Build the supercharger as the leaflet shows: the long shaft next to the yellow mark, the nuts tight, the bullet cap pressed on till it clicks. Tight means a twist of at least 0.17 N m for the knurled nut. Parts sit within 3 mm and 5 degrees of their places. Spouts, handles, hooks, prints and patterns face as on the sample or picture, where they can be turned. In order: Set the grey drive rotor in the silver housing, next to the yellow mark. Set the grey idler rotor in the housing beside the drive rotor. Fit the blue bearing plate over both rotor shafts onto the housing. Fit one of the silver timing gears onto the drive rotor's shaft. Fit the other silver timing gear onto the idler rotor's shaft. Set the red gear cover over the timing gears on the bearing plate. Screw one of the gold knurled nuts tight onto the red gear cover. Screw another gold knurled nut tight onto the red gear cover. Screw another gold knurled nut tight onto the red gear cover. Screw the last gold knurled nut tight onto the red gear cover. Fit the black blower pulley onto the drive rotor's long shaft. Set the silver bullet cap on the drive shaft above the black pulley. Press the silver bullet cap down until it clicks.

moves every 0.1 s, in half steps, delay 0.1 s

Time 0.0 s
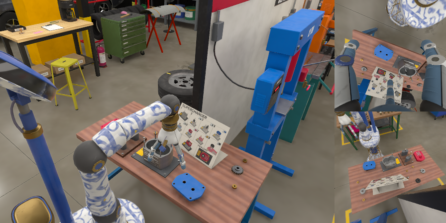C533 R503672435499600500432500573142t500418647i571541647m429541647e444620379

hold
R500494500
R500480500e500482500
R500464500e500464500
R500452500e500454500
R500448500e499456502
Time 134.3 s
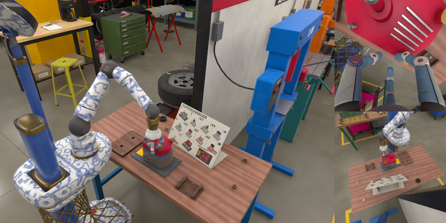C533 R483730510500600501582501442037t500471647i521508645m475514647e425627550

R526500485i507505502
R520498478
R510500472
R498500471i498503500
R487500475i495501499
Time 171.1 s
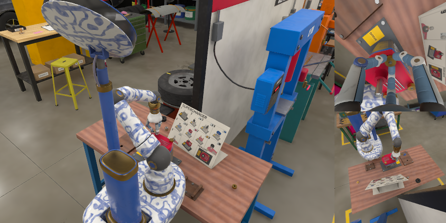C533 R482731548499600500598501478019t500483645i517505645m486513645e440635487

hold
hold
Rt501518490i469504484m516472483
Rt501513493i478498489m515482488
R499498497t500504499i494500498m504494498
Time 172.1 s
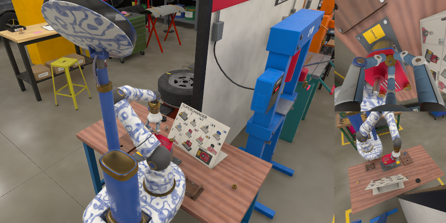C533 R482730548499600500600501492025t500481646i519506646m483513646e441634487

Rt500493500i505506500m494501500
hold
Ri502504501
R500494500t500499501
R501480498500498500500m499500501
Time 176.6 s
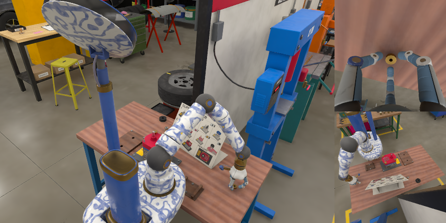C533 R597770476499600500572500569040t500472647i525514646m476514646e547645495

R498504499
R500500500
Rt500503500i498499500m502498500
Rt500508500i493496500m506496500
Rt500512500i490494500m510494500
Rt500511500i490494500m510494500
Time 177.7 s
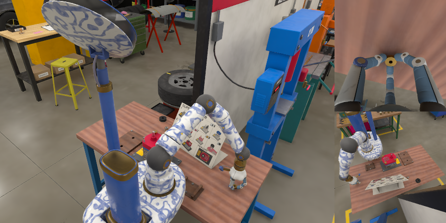C533 R597771476499600500572500570022t500482646i517509646m483509646e547646495

hold
hold
R499482502500494500500
R498462504500488500500
R498434514500480500500
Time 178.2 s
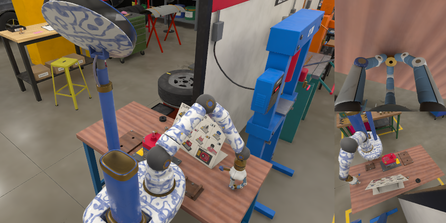C533 R597769476499600500571500571021t500483646i517510646m484509646e547645494

R496412529500474500500e450450505
R494402543500472500500e440448507
R491404557500472500500e439452506
R487410566500470500500e439458504
R483416573499470502500
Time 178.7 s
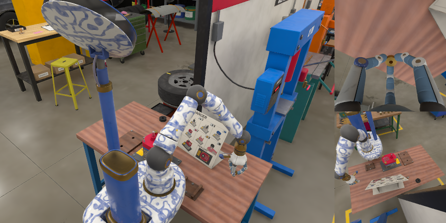C533 R595748485500600501553499585021t500483646i517510646m484509646e534632495

R479420578499470502500
R476424581500472500500
R473428582502472501500
R470432583502470501500
R466436583500470500500
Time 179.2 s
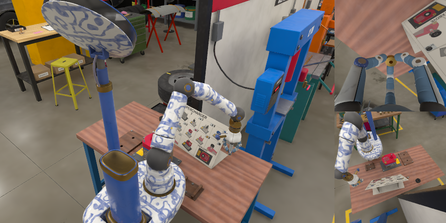C533 R589727505500600501529500596021t500483646i517510646m484509646e519624494

R460436583500472500500e458486501
R455438583500472500500e460488502
R452440581502470501500e463488499
R444444578502470501500
R439444576500472500500
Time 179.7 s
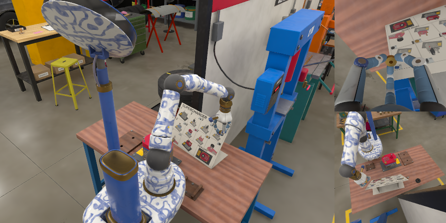C533 R578710526500600500502500600021t500483646i517510646m484509646e509620494

R432448571500472500500
R427450568502470501500
R419454561501470503500
R413458554499472502500
R406462546500472500500e461488485
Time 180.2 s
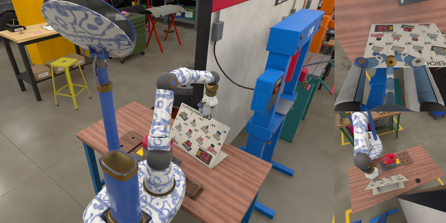C533 R559696544500600501476499597021t500483646i517510646m484509646e500616491

R400466539500470500500e459486480
R397472527502470501500i489492494m511496496e464484471
R394478517502470501500
R390486507499470502500
R387490499499472502500
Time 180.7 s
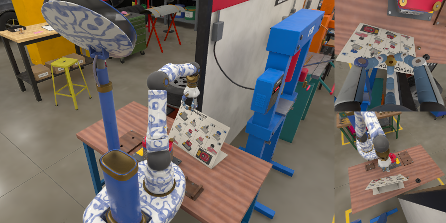C533 R533688553500600501451499587021t500483646i517509646m484510646e490612484

R388498491500472500500
R391504481500470500500
R392512473499470502500
R396518468499472502500
R399528463499470502500i488494494m510494495
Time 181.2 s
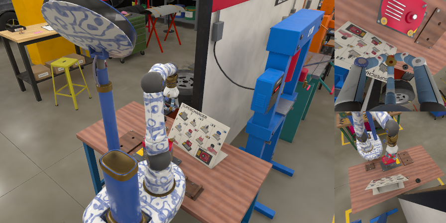C533 R503688549500600501429499571021t500483646i517509646m484510646e486607471

R402534460499470502500
R408544456499472502500
R413552454500472500500
R421564455500470500500
R432576460499470502500
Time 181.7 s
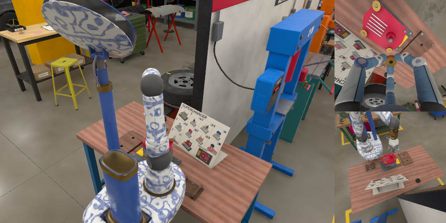C533 R478699538500600501413500550021t500483646i517509646m484510646e486605462

R453582469499470502500
R468580478500470500500
R484562487500472500500e473508523
R493540495500474500500
R499520497500482500500
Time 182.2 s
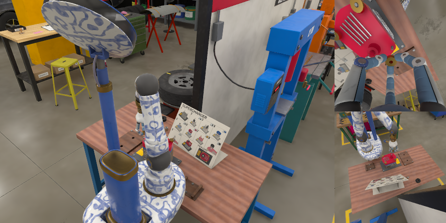C533 R467719530500600501403500525021t500483646i517509646m484510646e480606466

hold
hold
hold
R500500500
R501504498
R500508496
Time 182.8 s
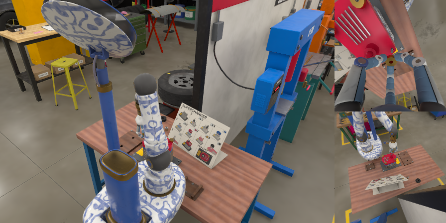C533 R467721530500600501401500517021t500483646i517509646m484510646e479607467

R501510494
R501510494
R500510496497500501500
R500510496
R502510496
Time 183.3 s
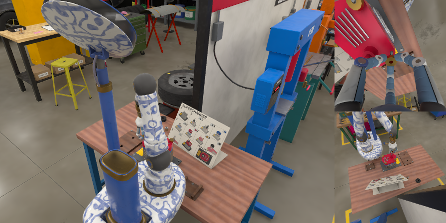C533 R467724528500600500401500517021t500483646i517509646m484510646e478607468

R502510496
R501512498
R500512500
R500510500
R500510500
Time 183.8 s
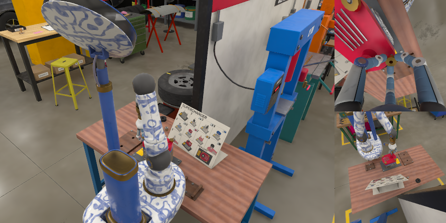C533 R467727528500600499401500517021t500483646i517509646m484510646e477608470

R500512500
hold
hold
hold
R499498502500516500500t500507497i489495495m509495496
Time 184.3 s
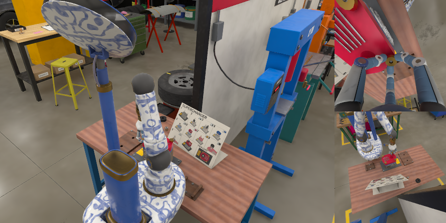C533 R467729528500600499401500517021t500483646i517509646m484510646e476608472

R498496499500530500500t500503499i495498498m504498498
R498496488500536500500t500499500i500501500m499500500
R501498477500536500500i501501500
R508498471500536500500t500498500i502501500m500500499
R515500470498536499500t500497500i503501500m502499498
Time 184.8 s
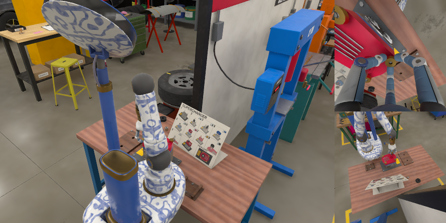C533 R467729526500600500408500540025t500482646i517510646m479513648e476608470

R514502467497536501500t500494500i505502500m503497497
R505502463497534501500t500489500i509505500m501498497
R492500464498520499500t500488500i509506500m501501497
R484500471
R477500482500500500500m501504498
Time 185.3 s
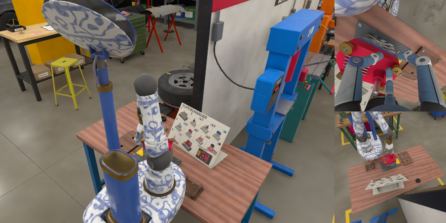C533 R469729518500600499423500564044t500471646i525514646m470513647e479606465

R471500492
R466500503m502505500
R468500514m500508502
R479502524m497511503
R492502529m495512504
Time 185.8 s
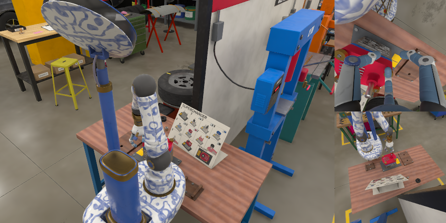C533 R462729517500600500424500565045t500467646i529517646m476509643e478606464

R504502530m493512504
R514502528m492508503e486508518
R523500518m494505502
R527500507m499496500
R528500495m501493499
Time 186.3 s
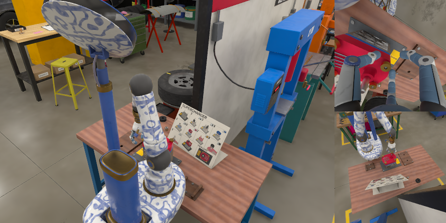C533 R463729523500600499423500564054t500467646i529517646m470524647e475608468

R525500487m502493499
R517500477
R507500473m503496499
R498500471m505497499
R488500473m507497499
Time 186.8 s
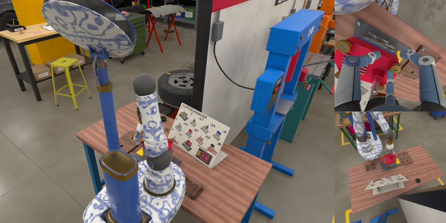C533 R469729520500600500423500564053t500467646i529517646m467518647e478606466

R476500481m508499499
R469500491m508500499
R468500504m506502500
R469500515m503505501
R479502524m499508502
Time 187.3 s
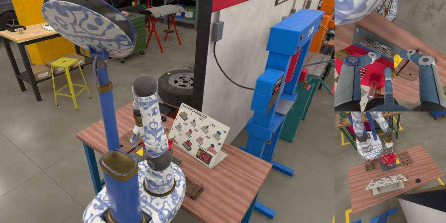C533 R464729516500600500424500565046t500467646i529517646m475508644e478606464

R490502528m496511503
R504502532m493511503
R514502528m491509503
R523500518m491506502
R527500507m494504501
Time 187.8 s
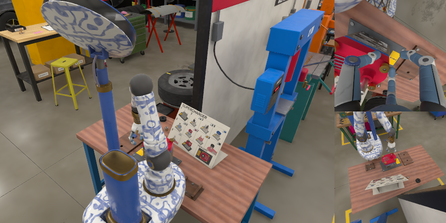C533 R462730522500600499423500564049t500467646i529517646m476520647e475608468

R528500497m498497500
R525500487m500494499
R518500479m501494499
R509500474m503494499
R498500471m504495498
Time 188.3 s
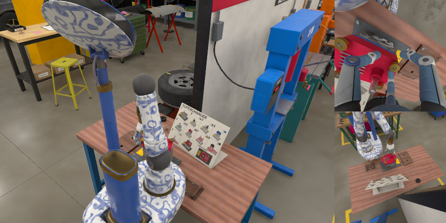C533 R468730522499600500423500564054t500467646i529517646m468520648e478607467

R486500472m506496498
R476500481m508497498
R469500491m508499499
R468500504m507501500
R469500515m503505501
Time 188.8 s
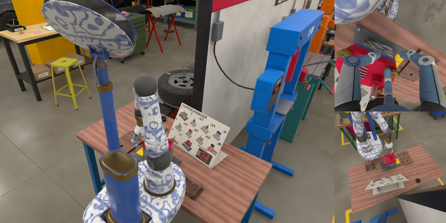C533 R466730516500600500424500565048t500467646i529517646m471508645e479606464

R479500524m500508502
R489502530m496510503
R504502532m493512503
R514502528m490510503e487508516
R523502518m489507503
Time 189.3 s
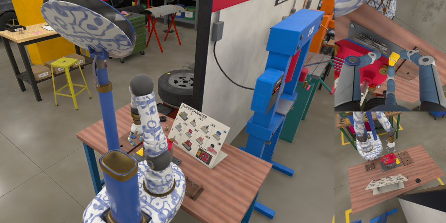C533 R461730521500600499423500564045t500467646i529517646m480515645e475607467

R526500511m492505502
R517498505m496499501
Rm500495499
R500500500m502494499
hold
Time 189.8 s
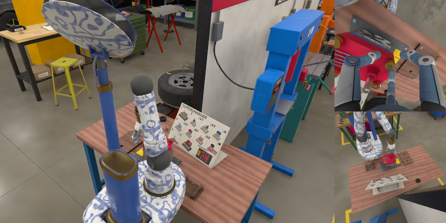C533 R466730524500600499423500564053t500467646i529517646m469521648e475608469

R503500497
R510500491m501498499
R518500484500502500500
R517500475m502497499
R511500470m504496499
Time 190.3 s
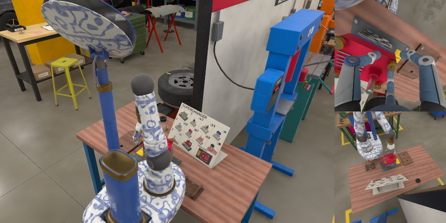C533 R468730523500600500424500565053t500467646i529517646m469519647e476607468

R498500471m505496499
R485498474m507497499
R477498483
R471500492m506501499
R470500504m504503500
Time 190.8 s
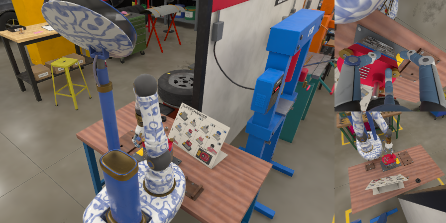C533 R467730516500600500424500565049t500467646i529517646m470511646e479606464

R472500514m501505501
R481502524m498507502
R489502530m496509503
R502502531m493510503
R514502528m491508503
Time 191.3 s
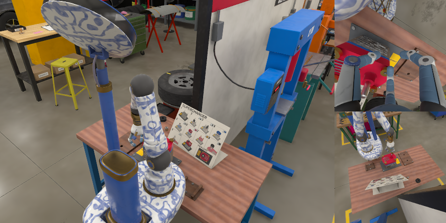C533 R461730519500600500424500565044t500467646i529517646m480513644e476607466

R524500519m490505502
R528500510m493503501
R529500498
R525500487m498499500
R518500477m499497500
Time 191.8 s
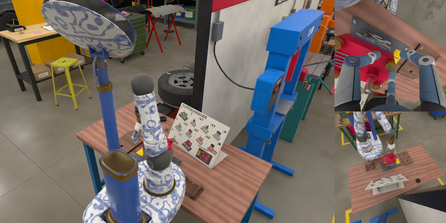C533 R466730523500600499424500565054t500467646i529517646m469523647e476608469

R507498473m501495500
R498500471m503493499
R486500472m506493499
R476500481m508495498
R471500492m509498498
